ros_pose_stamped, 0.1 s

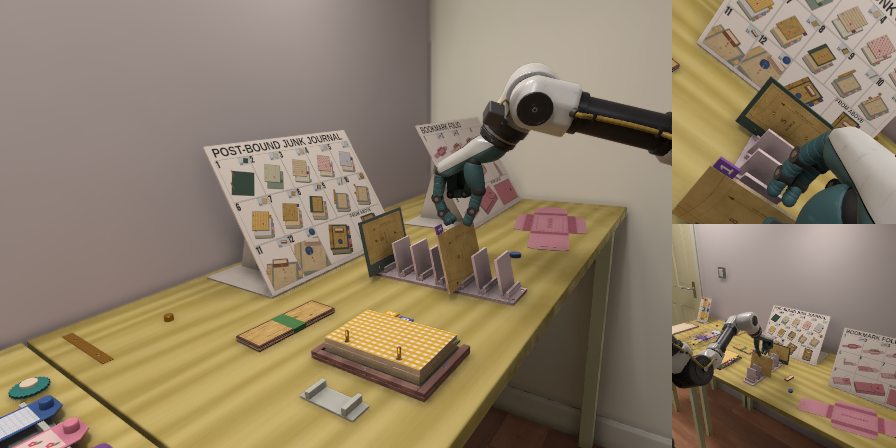R 494 -391 902, 0 0 -100, 94 -34 0, 15, tips 15 32 124, 24 62 125, 6 62 125, -10 40 66, -21 39 60. Base. Camera 437 377 1092, 33 -91 -25, -94 -32 -5
pose: {position: {x: 0.4938, y: -0.3911, z: 0.9018}, orientation: {x: -0.818, y: -0.575, z: 0.000, w: 0.002}}
gripper: {position: 0.0152}
thumb: {thumb_x: 0.0150, thumb_y: 0.0315, thumb_z: 0.1243}
index: {index_x: 0.0241, index_y: 0.0616, index_z: 0.1252}
middle: {middle_x: 0.0061, middle_y: 0.0618, middle_z: 0.1255}
ring: {ring_x: -0.0097, ring_y: 0.0399, ring_z: 0.0665}
little: {little_x: -0.0209, little_y: 0.0388, little_z: 0.0596}
base: {forward: 0.0000, left: 0.0000, turn_left: 0.000}

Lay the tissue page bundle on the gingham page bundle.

pose: {position: {x: 0.4939, y: -0.3898, z: 0.8896}, orientation: {x: -0.818, y: -0.575, z: 0.000, w: 0.001}}
gripper: {position: 0.0156}
thumb: {thumb_x: 0.0150, thumb_y: 0.0314, thumb_z: 0.1242}
index: {index_x: 0.0243, index_y: 0.0620, index_z: 0.1252}
middle: {middle_x: 0.0066, middle_y: 0.0626, middle_z: 0.1251}
ring: {ring_x: -0.0098, ring_y: 0.0398, ring_z: 0.0665}
little: {little_x: -0.0206, little_y: 0.0389, little_z: 0.0596}
